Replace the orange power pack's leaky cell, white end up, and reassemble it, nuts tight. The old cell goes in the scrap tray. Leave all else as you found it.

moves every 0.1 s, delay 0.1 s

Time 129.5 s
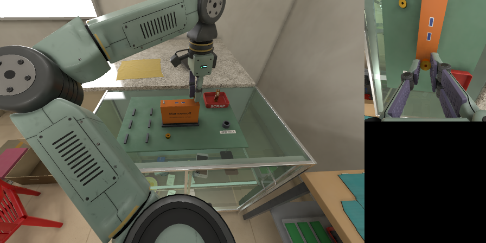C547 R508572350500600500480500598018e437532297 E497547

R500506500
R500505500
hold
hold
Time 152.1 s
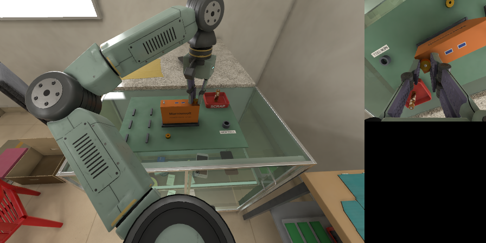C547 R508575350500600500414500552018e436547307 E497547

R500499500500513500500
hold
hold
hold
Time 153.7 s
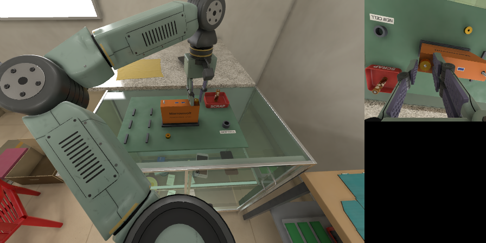C547 R508575350499600500405499468027e437536300 E497547

R500500500500447499500e499504502
R500500500500447500500e500500500
R500500500500446500500e501500501
R500500500500447500500e500498499
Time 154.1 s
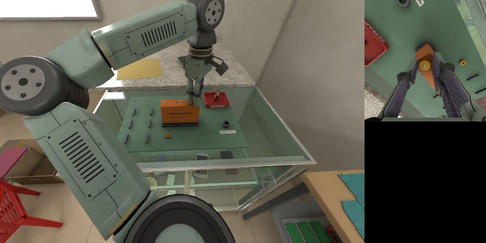C547 R508575350500600500454500411027e436536300 E497547

R500500500500446500500e499501500
R500500500500448500500e500499499
R500500500500447500500e500499499
R500499500500447500500e500500500
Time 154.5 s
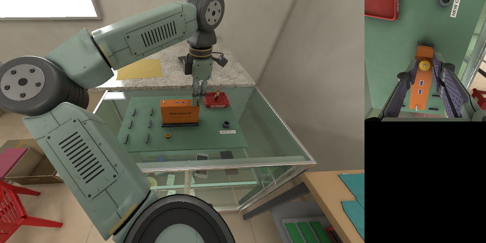C547 R508575350500600500530500404027e436536300 E497547

R500500500500447500500e500498499
R500500500500446500500e500500500
R500500500500446500500e500503502
R500500500500447500500e500501501
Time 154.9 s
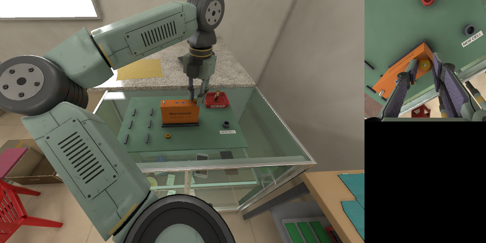C547 R508575350500600500588500453027e436536300 E497547

R500500500500448500500e500501501
R500500500500446500486e500499499
R500500500500447500500e500500500
R500500500500453500500e500500500
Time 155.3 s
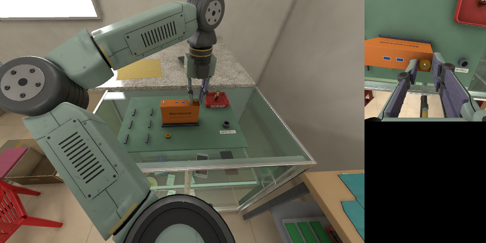C547 R508575350500600500593500537022e436536300 E497547

R500500500500490500500
R500500500500529500500e499520513
R500500500500549500500
R500500500500553500493e500520513
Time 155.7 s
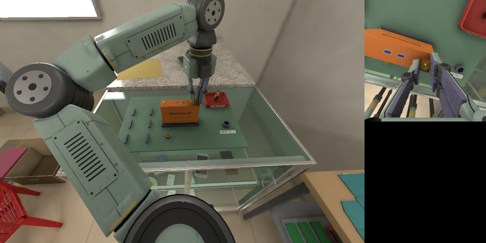C547 R508574350500600500596500527018e436540302 E497547

R501500500500553500504e501508506
R501500500500553500500e501503502
R501500500500553500500e500496497
R500500500499553500500e500500500
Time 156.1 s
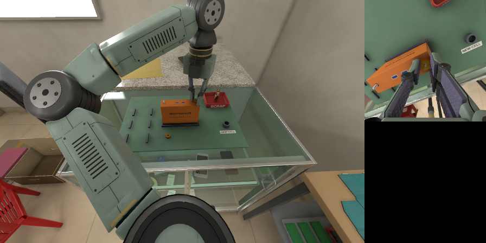C547 R508574350500600500587500451018e436545306 E497547

R500500500499553500500e500499500
R501500500500554500500e500501501
R501500499500554500500e499500499
R501500499500554500500e499499499
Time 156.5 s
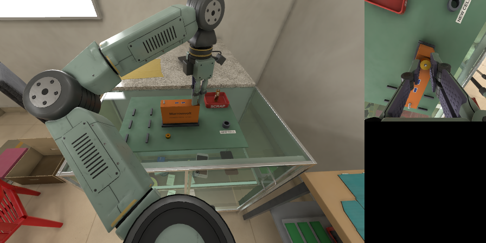C547 R508574350500600500518500402018e436544306 E497547

R500500500499553500500e500500500
R500500500499553500500e499498498
R500500499499554500500e500504502
R500500499500554500500e500500500
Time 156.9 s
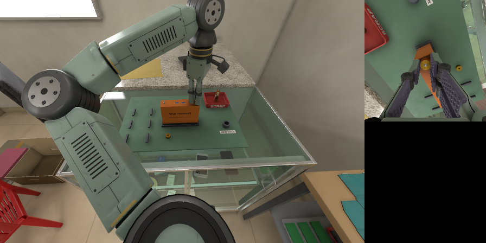C547 R508575350500600500453500412018e436544305 E497547

R500500500500553500500e500501500
R500500500500554500500e500499499
R500500500500554500500e500498499
R500500500500553500500e500500500
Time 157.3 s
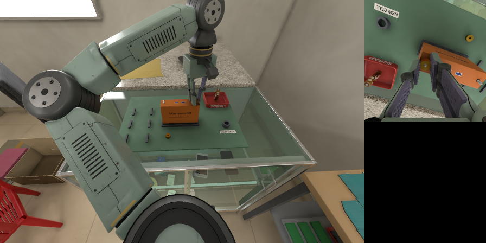C547 R509574350500600500402500479018e436544305 E497547

R500500500500554500500e500498499
R500500500500554500500e500504503
R499500500500553500500
R500500500500550500500e502512508
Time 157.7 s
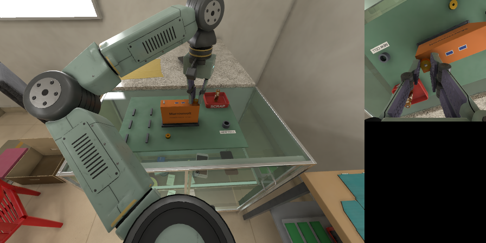C547 R508575350500600500411500546018e436545306 E497547

R500500500500531501500
R500500500500513501500
R500500500500503500500
hold
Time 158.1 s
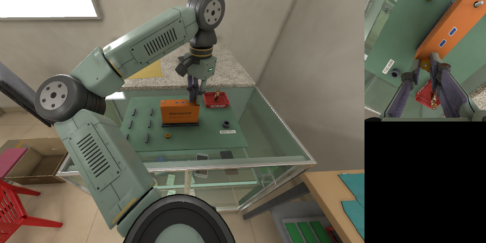C547 R508574350500600500434500575018e436548308 E497547

R500500500500500500513
hold
hold
hold
